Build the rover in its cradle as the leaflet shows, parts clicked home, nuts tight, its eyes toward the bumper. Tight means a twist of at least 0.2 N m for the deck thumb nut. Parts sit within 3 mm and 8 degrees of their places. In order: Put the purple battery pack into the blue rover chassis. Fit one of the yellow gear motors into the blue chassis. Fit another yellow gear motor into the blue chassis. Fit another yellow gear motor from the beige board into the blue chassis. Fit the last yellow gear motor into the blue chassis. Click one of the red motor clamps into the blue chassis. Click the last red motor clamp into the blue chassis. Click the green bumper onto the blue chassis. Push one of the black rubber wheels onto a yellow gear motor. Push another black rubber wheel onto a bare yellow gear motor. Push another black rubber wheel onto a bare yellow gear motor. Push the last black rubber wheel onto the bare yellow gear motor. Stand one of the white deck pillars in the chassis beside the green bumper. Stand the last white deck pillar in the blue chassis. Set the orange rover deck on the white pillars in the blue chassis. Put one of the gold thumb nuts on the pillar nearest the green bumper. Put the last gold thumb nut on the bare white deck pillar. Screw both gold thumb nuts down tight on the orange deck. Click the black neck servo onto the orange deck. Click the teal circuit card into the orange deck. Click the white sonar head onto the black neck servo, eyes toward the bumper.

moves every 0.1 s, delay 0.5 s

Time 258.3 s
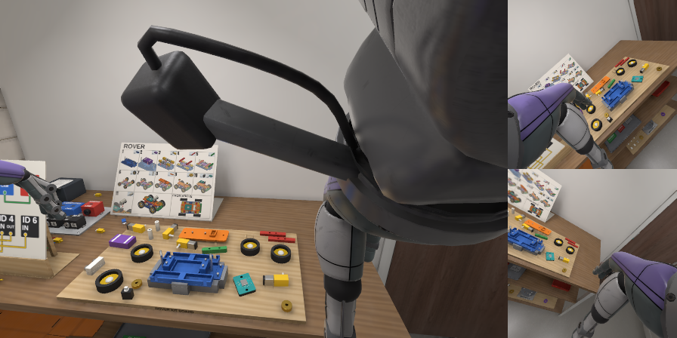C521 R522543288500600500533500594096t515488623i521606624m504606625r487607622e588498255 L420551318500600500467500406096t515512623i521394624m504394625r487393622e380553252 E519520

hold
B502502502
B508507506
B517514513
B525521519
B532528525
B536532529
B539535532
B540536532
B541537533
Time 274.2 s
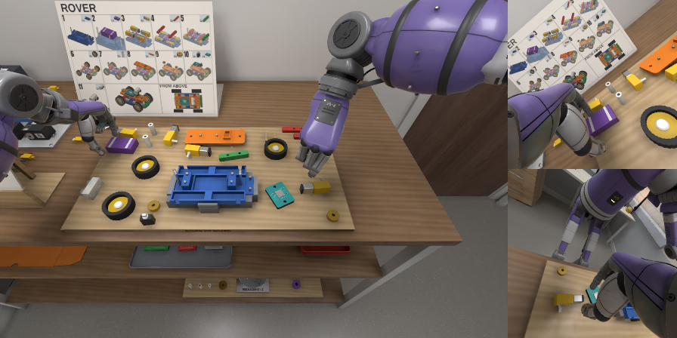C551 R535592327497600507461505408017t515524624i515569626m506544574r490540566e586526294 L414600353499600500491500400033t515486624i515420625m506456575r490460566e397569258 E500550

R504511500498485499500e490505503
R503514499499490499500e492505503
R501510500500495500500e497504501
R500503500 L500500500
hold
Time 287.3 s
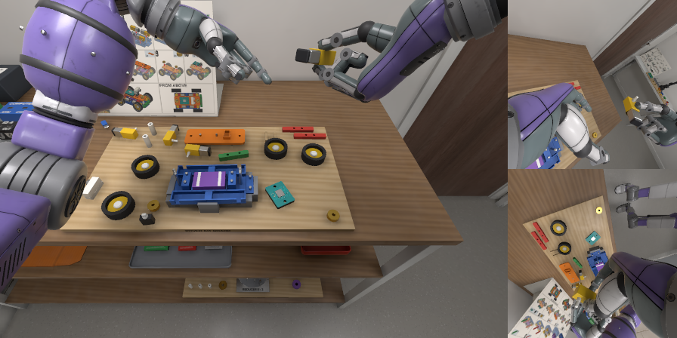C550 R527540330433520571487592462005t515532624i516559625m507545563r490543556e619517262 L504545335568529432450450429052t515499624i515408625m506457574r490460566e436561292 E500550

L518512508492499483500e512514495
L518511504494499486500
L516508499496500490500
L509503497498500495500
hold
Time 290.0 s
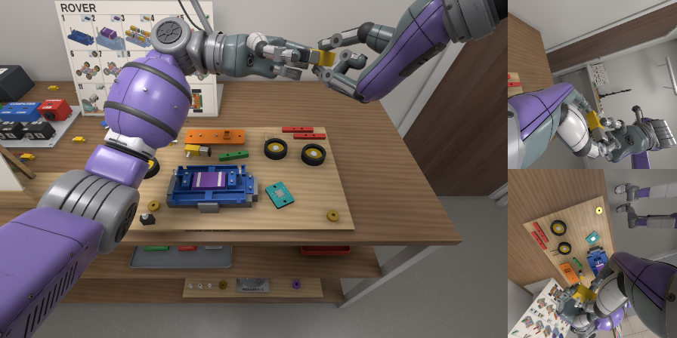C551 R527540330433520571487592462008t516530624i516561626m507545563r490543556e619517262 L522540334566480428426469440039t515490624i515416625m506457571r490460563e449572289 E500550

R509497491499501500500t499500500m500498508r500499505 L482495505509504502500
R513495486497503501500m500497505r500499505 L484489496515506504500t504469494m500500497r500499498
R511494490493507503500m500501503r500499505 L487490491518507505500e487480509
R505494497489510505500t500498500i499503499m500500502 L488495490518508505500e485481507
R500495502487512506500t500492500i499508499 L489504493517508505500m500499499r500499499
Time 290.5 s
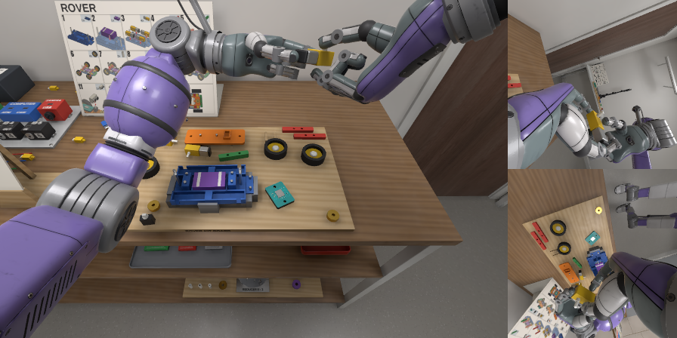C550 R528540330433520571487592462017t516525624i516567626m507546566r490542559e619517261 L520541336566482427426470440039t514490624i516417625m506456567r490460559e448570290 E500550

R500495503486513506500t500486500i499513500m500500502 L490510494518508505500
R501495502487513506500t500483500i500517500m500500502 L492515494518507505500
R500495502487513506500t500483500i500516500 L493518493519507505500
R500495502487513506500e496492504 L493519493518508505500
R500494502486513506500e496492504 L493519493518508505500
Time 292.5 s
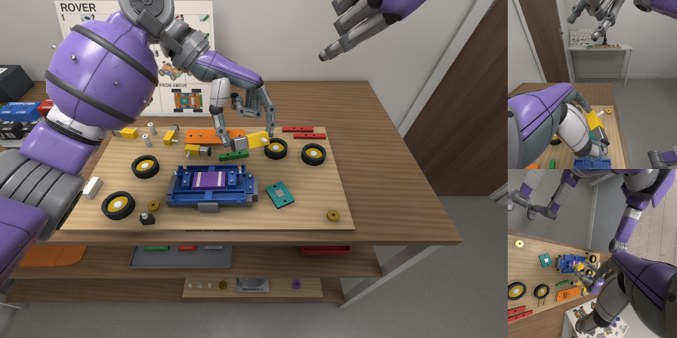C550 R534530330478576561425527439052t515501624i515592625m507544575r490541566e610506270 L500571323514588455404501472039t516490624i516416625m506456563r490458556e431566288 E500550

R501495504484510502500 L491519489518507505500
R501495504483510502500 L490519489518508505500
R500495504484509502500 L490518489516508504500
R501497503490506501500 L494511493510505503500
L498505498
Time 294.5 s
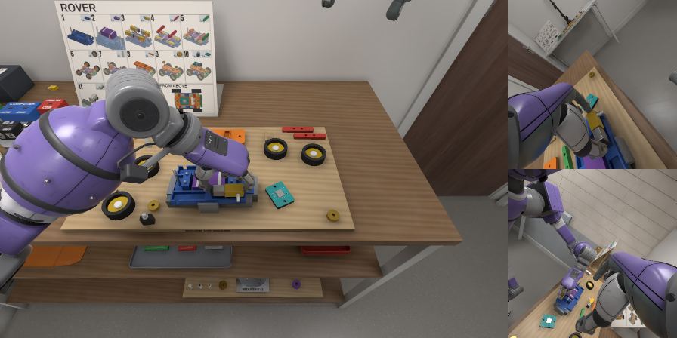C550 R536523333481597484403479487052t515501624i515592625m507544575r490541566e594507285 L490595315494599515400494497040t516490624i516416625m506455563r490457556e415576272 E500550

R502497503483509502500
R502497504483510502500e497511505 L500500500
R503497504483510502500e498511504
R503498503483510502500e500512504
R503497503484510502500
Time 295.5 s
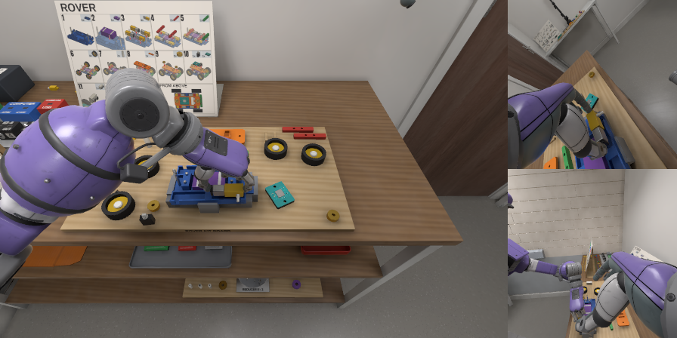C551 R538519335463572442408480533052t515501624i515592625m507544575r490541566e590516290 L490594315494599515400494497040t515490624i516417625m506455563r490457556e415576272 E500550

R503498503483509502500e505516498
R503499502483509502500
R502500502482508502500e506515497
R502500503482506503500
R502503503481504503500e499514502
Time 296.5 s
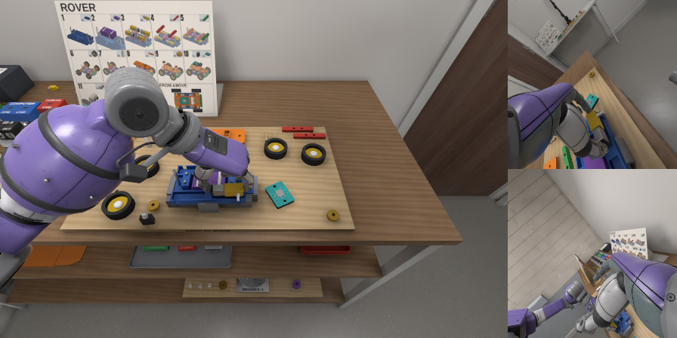C550 R539515337437523426426509566052t515501624i515592625m507544575r490541566e595530289 L490594315494599515400494497040t516490624i515417625m506455563r490457556e415576272 E500550

R502505502483501503500e500513500
R502504501487500502500
R501502501493500501500 L500499500501500500500t501469495
hold
R500500500
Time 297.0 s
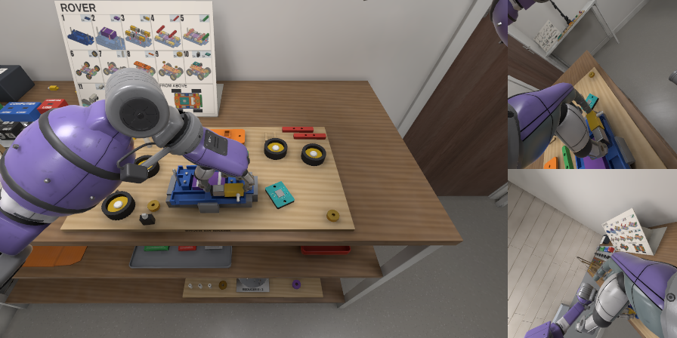C550 R541516339434497425427526563052t515501624i515592625m507544575r490541566e594536289 L490594315494599515400494497040t516490624i515417625m506455563r490457556e415576272 E500550

R500500499500500500500
hold
hold
hold
L500501500500501501500
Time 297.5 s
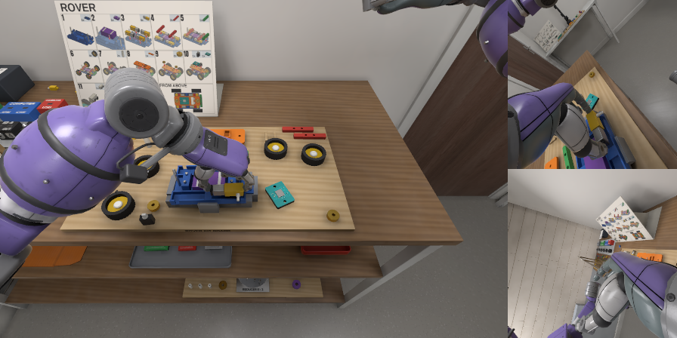C551 R541517340434481428426535558052t515501624i515592625m507544575r490541566e594540289 L490594315494599516400494497040t516490624i515417625m506455563r490457556e415576272 E500550

L500503501499502501500
L501503501
L501503500499502500500
L500503500
L500503500
L501502499
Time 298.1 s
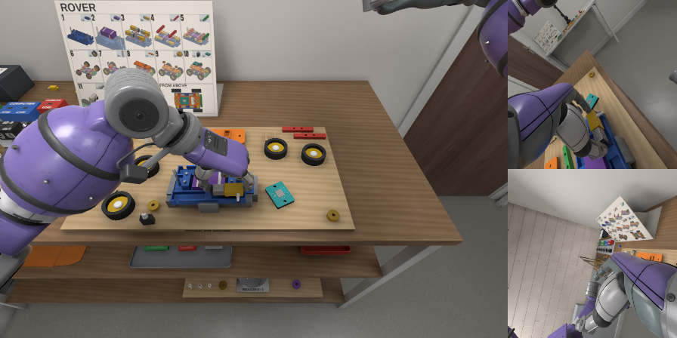C550 R541517340434480428426535558052t515501624i515592625m507544575r490541566e594540289 L490595315493598516400493498040t515490624i515417625m506455563r490457556e415576272 E500550

L502501498
L501501500496500498500
L499502502492500496500
L498503504490500496500
L498504504490500496500
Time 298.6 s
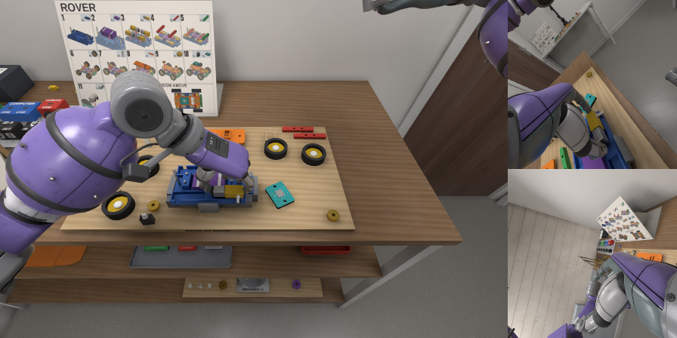C551 R541517340434481428426535558052t515501624i515592625m507544575r490541566e594540289 L490596315493599515400493500040t515490624i515417625m506455563r490457556e415576272 E500550

L499504503493499497500
L499504501
L500503501500500500500
L500503500
hold
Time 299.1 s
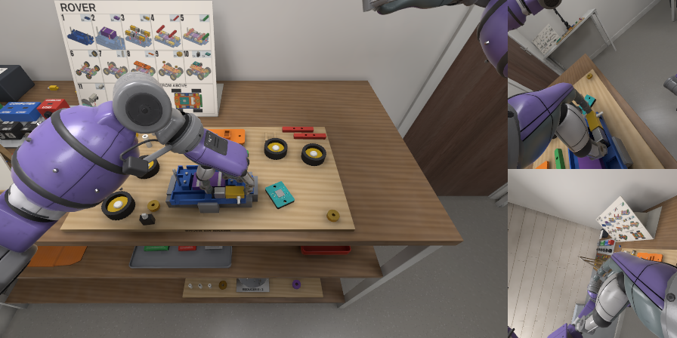C551 R541517340434481428427535558052t515501624i515592625m507544575r490541566e594540289 L490597316498600504400498501040t515490624i515417625m506455563r490457556e417577273 E500550

hold
hold
L500501500t500484499i501515499
L500500500500500500500t501500500i500501500
Lt500501500i500499500
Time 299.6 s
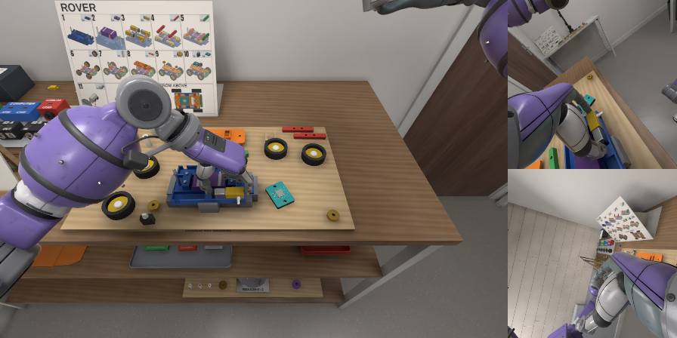C550 R541517340434481428427535558052t515501624i515592625m507544575r490541566e594540289 L490599316500600500400500500040t515490624i515417625m506455563r490457555e417577272 E500550

Lt500501500i500498500
Lt500501500i500498500
Lt500502500i500498500
L500498500t500506500i500494500m500501504r500502504
L500495501t500505500i500495500m500502507r500502505
L498484504501501500500t500503500i500497500m500502507r500502509
L495473509502501500500m500501507r500501506
L489466519504502500500t500499500r500501505
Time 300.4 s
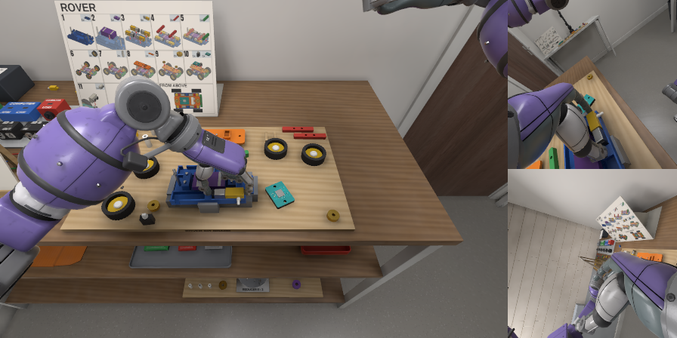C550 R541517340434481428426535558052t515501624i515592625m507544575r490541566e594540289 L490599316501600500400501500045t515494625i515413625m506455563r490457555e416577272 E500550

L482468528505504500500t500501500i500499500
L476480538506505500500m500499502
L473495544506504500500
L473509545506504500500m500500501
L474516544507504499500
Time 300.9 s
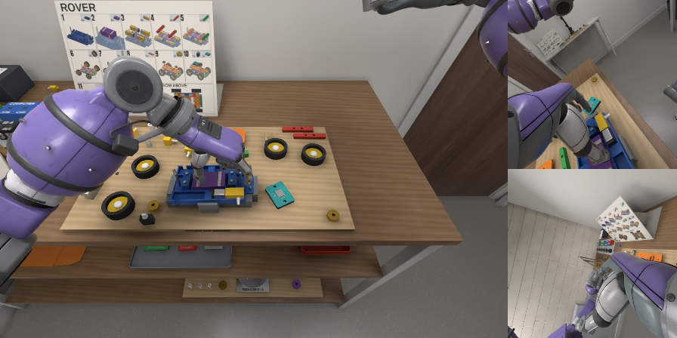C550 R541517340434481428426535558052t515501624i515592625m507544575r490541566e594540289 L488591319500600502400500501050t515498625i515409625m506457572r490460564e416574275 E500550

L475523541507504500500
L477527536507504500500
L483529527
L491526516503501500500
L496516507
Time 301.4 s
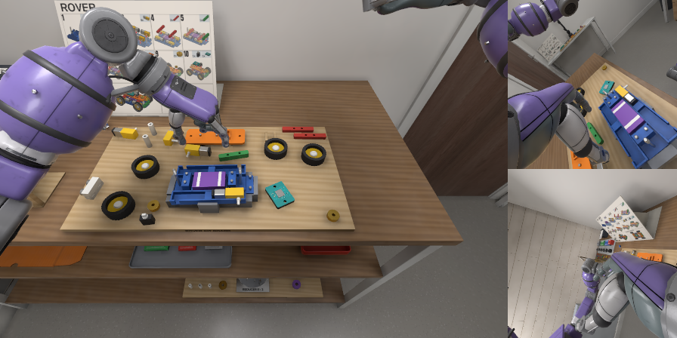C551 R541517339434481428427535558052t515501624i515592625m507544575r490541566e594540289 L474587342502599514401501510052t515499625i515408625m506456575r490460566e418566282 E500550

L499506501
L500501500501500501500
hold
L500502500
L500508500
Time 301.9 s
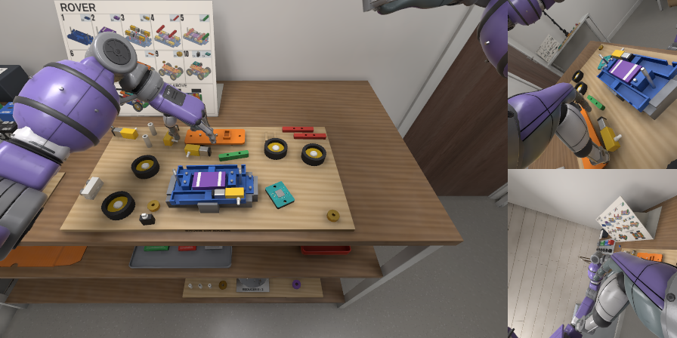C551 R541517340434481428427535558052t515501624i515592625m507544575r490541566e594540288 L467599354503598520401501514051t515499625i515408625m506457574r490460566e421566284 E500550

L500514500500499500500t500498500i500502500
L501516500t500496500i500505500
L501514500
L500509500t500496500i500505500
L500504499t500496500i500505500
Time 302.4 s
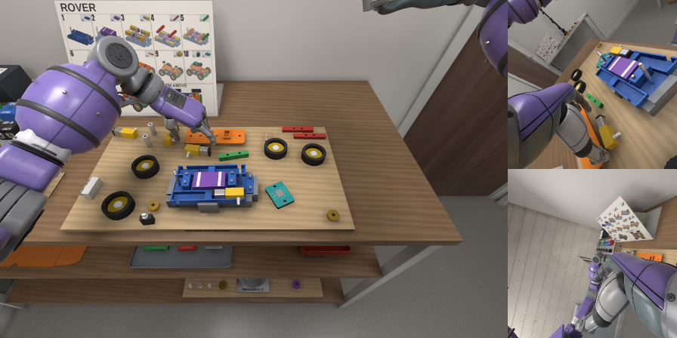C550 R541517340434481428426535558052t515501624i515592625m507544575r490541566e594540289 L467601354503598521401500514051t515499625i515408625m506457574r490460566e421567283 E500550

Lt500496500i500505500
L500500500t500496500i500505500
Lt500495500i501505500
Lt501484499i502516499m500500497r500499498
L500498499t502473497i503526496r500500497
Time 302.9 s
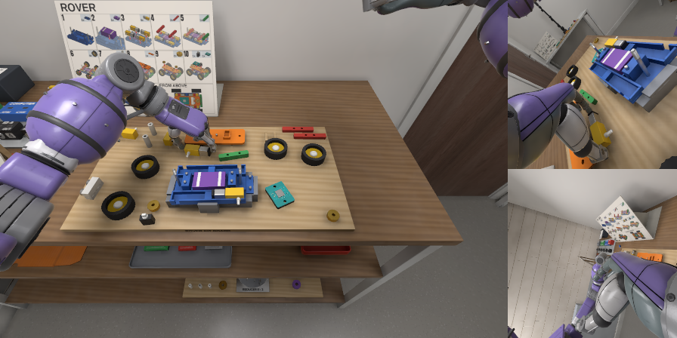C551 R541517340434481428426535558052t515501624i515592625m507544575r490541566e594540289 L467607354503598521401500513043t515494625i515415625m506457574r490460566e422569282 E500550

L500487496t502471496i503529495m500500497
L500476492501499499500t502469495i503530494m500500497r500500497
L501466482502498499500i502530494m500500497r500500497e480496490
L501463471503497499500m500500497
L502462464503496498500m500500497r500499497
L502464462503496498500
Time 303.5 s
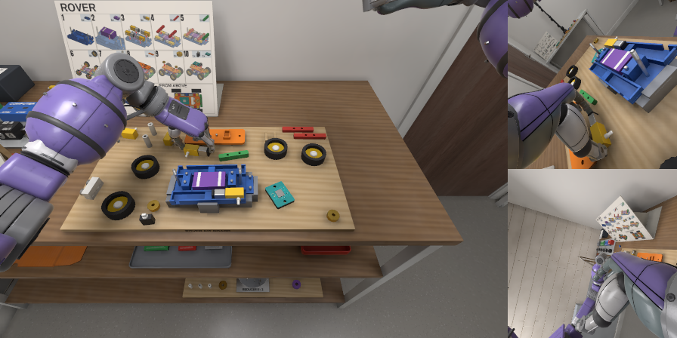C551 R541517340434480428426535558052t515501624i515592625m507544575r490541566e594540288 L467605353502598521401500513039t515491624i516418626m506457572r490460563e421569282 E500550

L502466462503496498500m500500497r500499497
L502470459503496498500
L502485456503495497500m500500497r500499498
L502503457504495497500
L502523465504496497500
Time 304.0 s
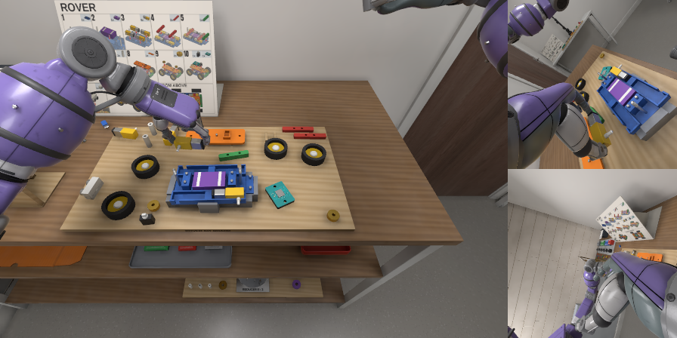C550 R541517340434481428426535558052t515501624i515592625m507544575r490541566e594540289 L468586339503596527400501508039t515491625i515418625m506456567r490459559e409568274 E500550

L502536474503496498500m500499499r500499499
L501537484
L500529492501499499500
L500516497
L500506499500500500500
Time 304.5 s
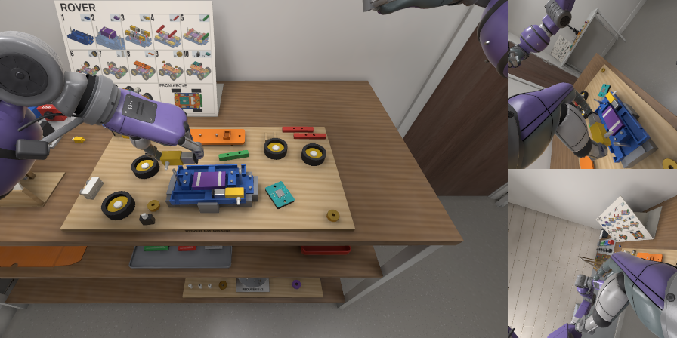C550 R541517340434480428426535558052t515501624i515592625m507544575r490541566e594540289 L469580320504594534400504500039t515491625i515418625m506456564r490458556e399568262 E500550

hold
hold
hold
L501501500
L501502501
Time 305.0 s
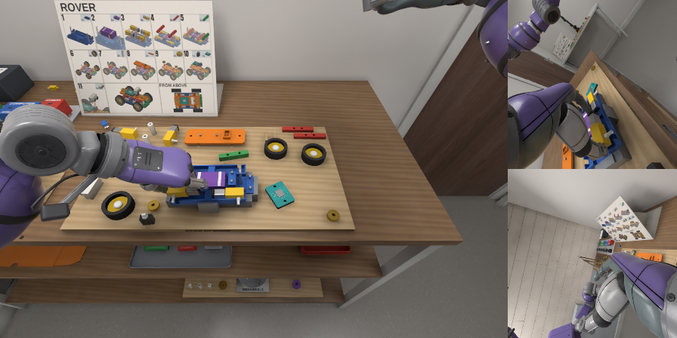C550 R541517339434481428427535558052t515501624i515592625m507544575r490541566e594540289 L469594314505593536400506497040t516491625i515418625m506456563r490457556e395573249 E500550

L501503501
L501503500
L501503500499500500500
L500502500
L499502499
L498502498
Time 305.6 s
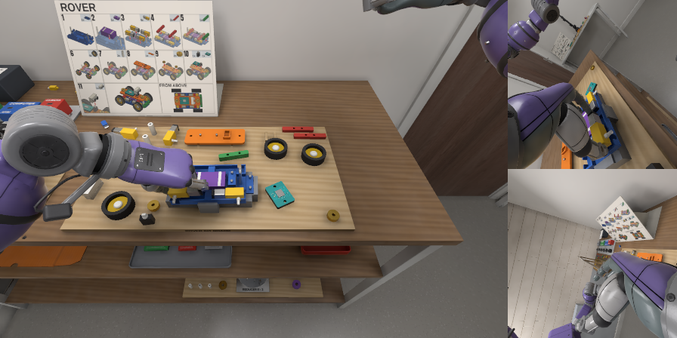C551 R541517339434481428426535558052t515501624i515592625m507544575r490541566e594540289 L470595314505593536400506497040t516491625i515418625m506456563r490457556e396574249 E500550

L499501500496500501500
L501501503492501503500
L501502504489501504500
L501503504489500504500
L501504502
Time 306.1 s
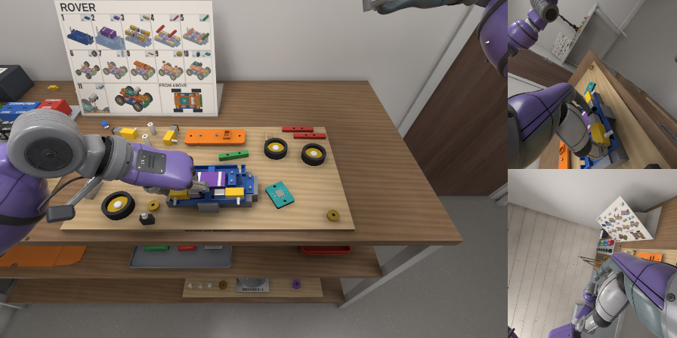C551 R541517339434481428426535558052t515501624i515592625m507544575r490541566e594540288 L470596314505594535400506497040t515491625i515418625m506456563r490457556e396574249 E500550

L501504501498500501500
L501504500
hold
hold
Lt501477497i503523496
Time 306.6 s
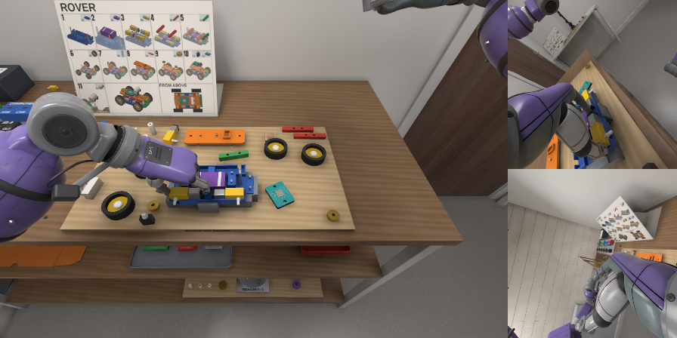C551 R541517339434480428426535558052t515501624i515592625m507544575r490541566e594540288 L470598315500598520400500497040t515491625i515417625m506456563r490457556e400574256 E500550

L500500500t500492500i501508500
Lt500501500i500499500
Lt500501500i500499500
Lt500501500i500498500
L499499500t500502500i500498500
L499498500t500504500i500495500m500500502r500501502
L499495501t500503500i500495500m500501506r500501505
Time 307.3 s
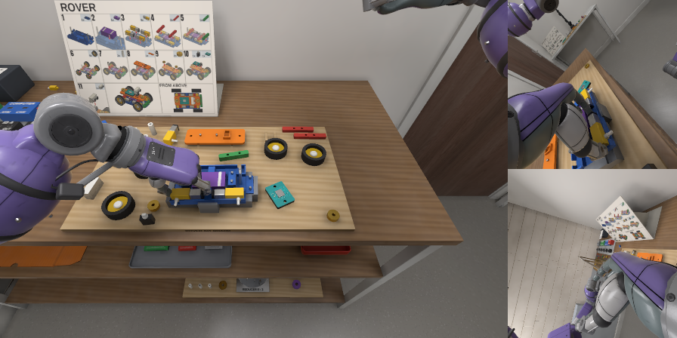C551 R541517339434481428426535558052t515501624i515592625m507544575r490541566e594540289 L470599315500598520400500497042t515493625i515417625m506456563r490457556e400574256 E500550

L496488505500497500500t500501500i500497500m500502507r500503506
L491481510499493499500m500501507r500502507
L484480517498487498500t500499500m500500505r500501505
L478485523498483498500t500498500i501502500m500499504r500500504
L474489527498481498500t500493500i501508500
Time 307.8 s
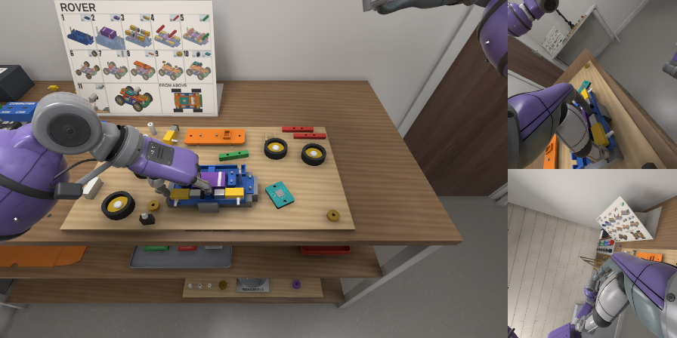C551 R541517339434481428426535558052t515501624i515592625m507544575r490541566e594540289 L470598315500598520400500497048t515497625i515412625m506456565r490458558e400574256 E500550

L474492528498481498500t500489500i500512500
L473495528498480498500t500489500i500512500
L473498528498480499500t500490500i500512500
L473500528498481499500t500491500i500505500
L473502529498481498500t500491500i500505500
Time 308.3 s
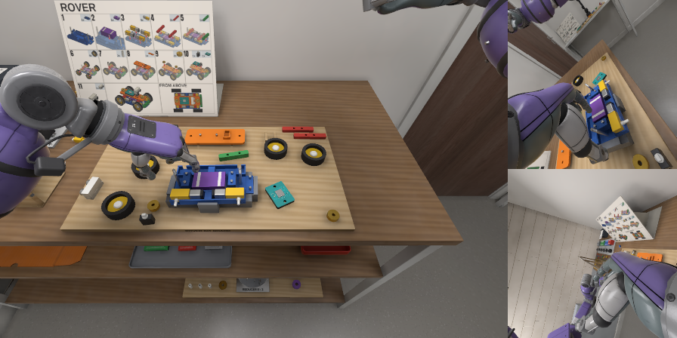C550 R541517339434481428426535558052t515501624i515592625m507544575r490541566e594540289 L461590324498598517403503474045t515495625i515413625m506456574r490460566e398570258 E500550

L473503529498481498500t500499499i500505499
L472503529498480498500t500491498i501515497m500500498r500500498
L473503528498480499500t500500499i500501500m500500501r500500501
L474503528498481499500t501489498i501507498m500500499r500500499
L473504528498481499500t500502501i499494501m500500501r500500501
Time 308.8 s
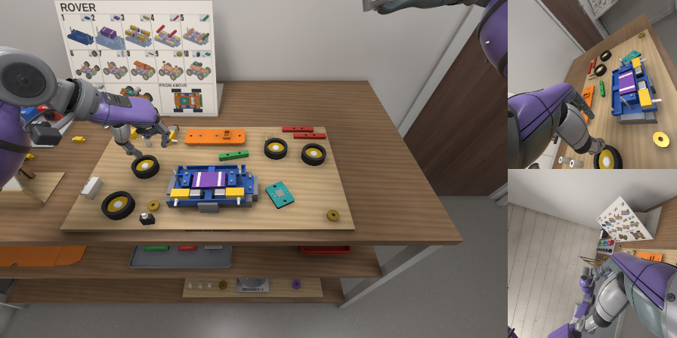C550 R541517339434481428427535558052t515501624i515592625m507544575r490541566e594540289 L447589339497599511418504443022t515479625i515427626m506456574r490460566e398568260 E500550

L473505528499481498500t500497500i500504499
L474507528499481498500t499504502i499494502m500500501
L474509527498481499500
L474511527498481499500t500503501
L476513525498482499500
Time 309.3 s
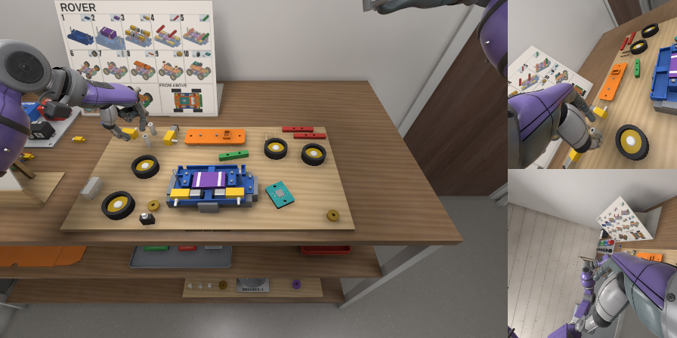C551 R541517339434481428427535558052t515501624i515592625m507544575r490541566e594540289 L432590353497600505444503418010t516471623i516436624m506456573r490460565e400567265 E500550

L482515520499486500500
L488517513500490500500
L494512506
L498505502
hold
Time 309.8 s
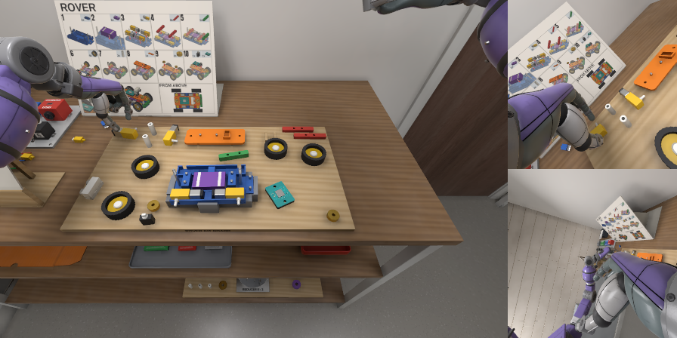C551 R541517339434481428427535558052t515501624i515592625m507544575r490541566e594540288 L420595366500600501471501404017t515475625i515431626m506456574r490460566e405565271 E500550

hold
L500507500
L500514500t500495500i500504500
L500518500t500493500i500506500
L500515500t500493500i500506500
L500509500t500494500i500507500
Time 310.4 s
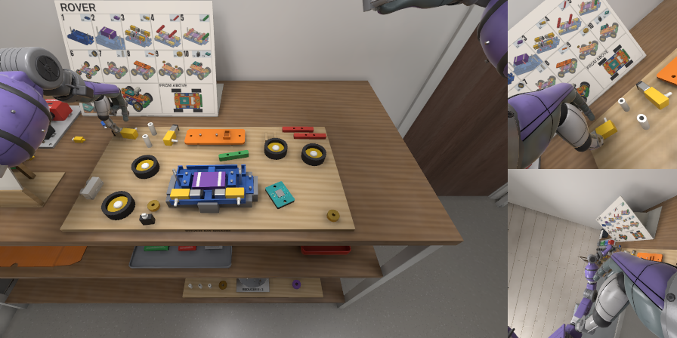C550 R541517339434481428426535558052t515501624i515592625m507544575r490541566e594540289 L415600371500600500483500401017t515476625i515431626m506456574r490460566e408565275 E500550

L500503500t500495500i501507500
Lt500498499i500503499
Lt501488496i502512496m500500499r500500499
Lt502478491i504521491m500500497r500500497
Lt503471488i505528488
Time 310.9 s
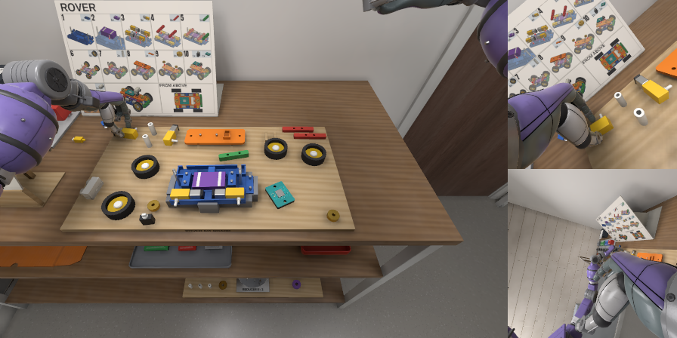C551 R541517339434481428426535558052t515501624i515592625m507544575r490541566e594540289 L415606371500600500483500401009t515470625i515436626m506456574r490460566e409567274 E500550

R498499500 L501498500i505527487m500500497r500500497
R487493501e493503503 L503490498500503501500i504528487m500500497r500500497
R473488501 L505481496501506503500m500500497
R461495501 L508479493503511505500m500500497r500500497
R455507501 L512483491504515507500
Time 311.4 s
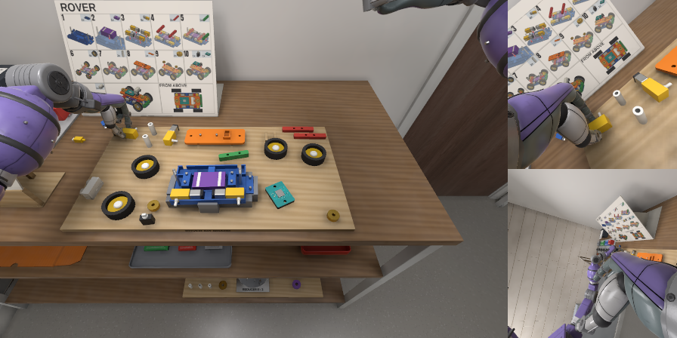C551 R541517339434481428426535558052t515501624i515592625m507544575r490541566e594540289 L415607371500600500483500401005t515467624i517439626m506456572r490460564e409568274 E500550

R456519502 L515485489504517508500m500500497r500499497
R458527502 L515485489504517508500
R461532501 L515485489504517507500
R461533501 L514485489504517507500m500500497r500499498
R461532501e483516503 L514486489505517508500
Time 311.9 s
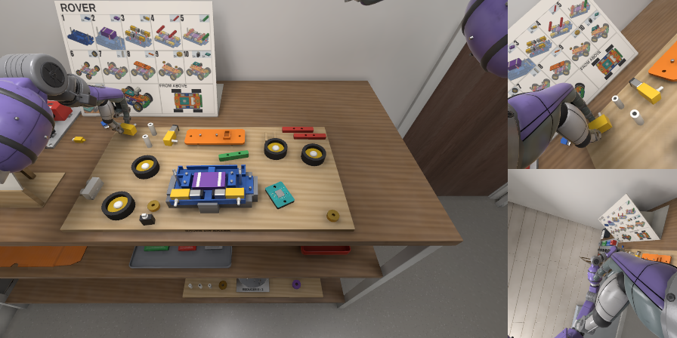C551 R532514340434481428426535558052t515501624i515592625m507544575r490541566e590541291 L417601369496600503474502403004t515467624i515439625m507456569r490460560e407567273 E500550

R460531501e482514503 L513485489505517508500
R460528501e480512503 L512485489505516508500
R460525501 L512484489506517508500
R466517497 L512484490506516508500
R476509494 L511483491506515508500
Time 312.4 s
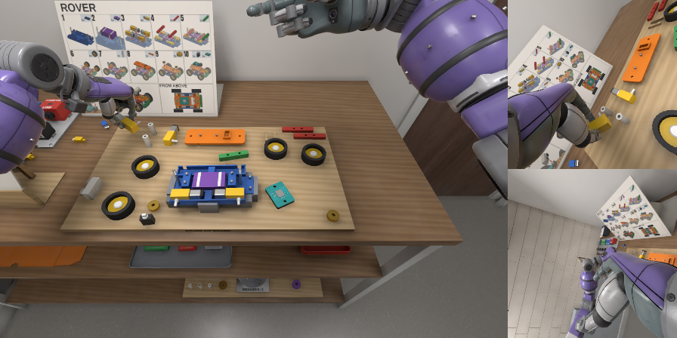C550 R508530341434480427426535558052t515501624i515592625m507544575r490541566e580552293 L425592364483597515443503418004t515467624i515439625m507456565r490458557e402566268 E500550

R487504495 L511482491507516509500
L511483490507516509500
L510484490507516508500
L510483490507516508500
L510483491508516508500
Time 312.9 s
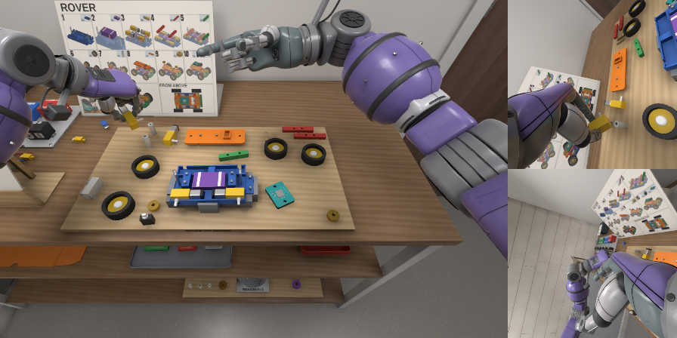C551 R490541340434480427426535557052t515501624i515592625m507544575r490541566e571557294 L431585359476592530424501436004t515467624i515439625m507456563r490458556e400564266 E500550

L510483491508515508500
L510483491507515509500
L510483491507516509500
L509484491507516508500
L509483491507515508500
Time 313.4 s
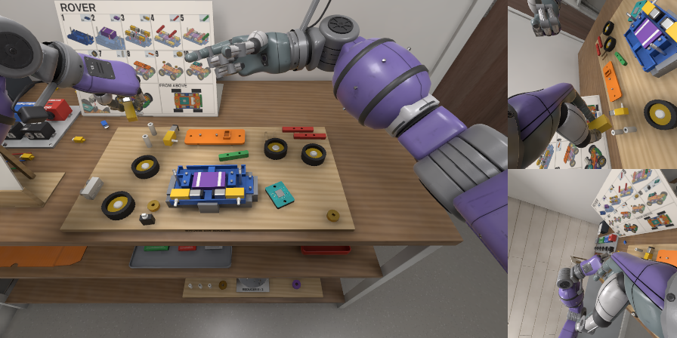C551 R487542339434481428426535558052t515501624i515592625m507544575r490541566e570558294 L436574354473582551408493462004t515467624i515439625m507456563r490458556e395560263 E500550

L509483491507515509500
L509485492507515508500
L505490495504509505500
L502496498
L500500500500501500500
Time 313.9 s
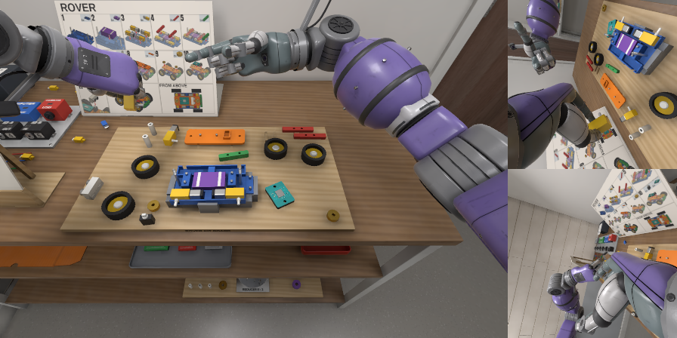C551 R487542339434481428426535558052t515501624i515592625m507544575r490541566e570558294 L442565350478569569402482488004t515467624i515439625m507456563r490458556e393557262 E500550

Lt504472489m500499499r500499500
hold
L501499499500500500500
L504494496503506503500
L507487493506512507500
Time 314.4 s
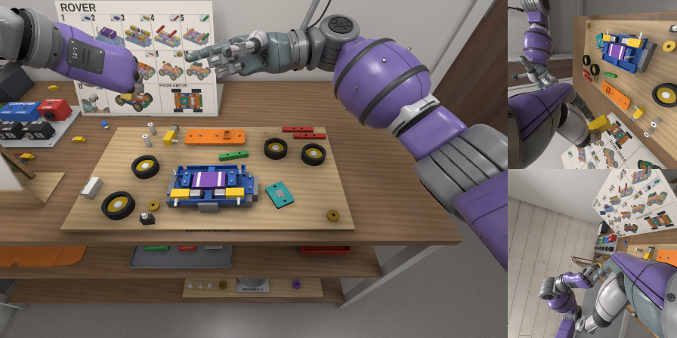C550 R487542339434481428426535558052t515501624i515592625m507544575r490541566e570558294 L445560348484562577404472502004t515467624i515439625m507456563r490458556e392555262 E500550

L508483492507515509500
L509482492508516509500
L509484492507515508500
L509483491507516509500
L509483491508516509500
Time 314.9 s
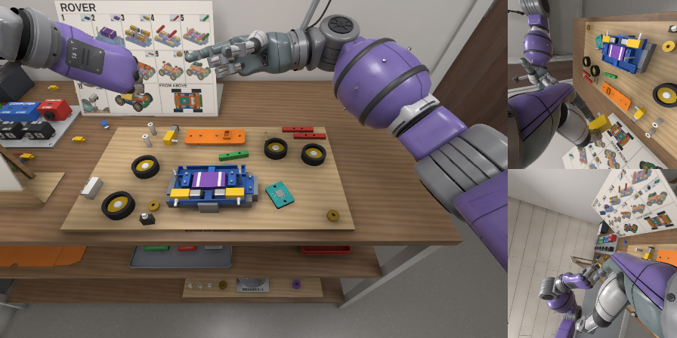C551 R487542339434481428426535558052t515501624i515592625m507544575r490541566e570558294 L446558347487559579405470507005t515467624i515439625m507455562r490457556e392554262 E500550

L509483492508516509500
L508483492507515509500
L508483493507515508500
L509484493507515508500
L509483492507516508500
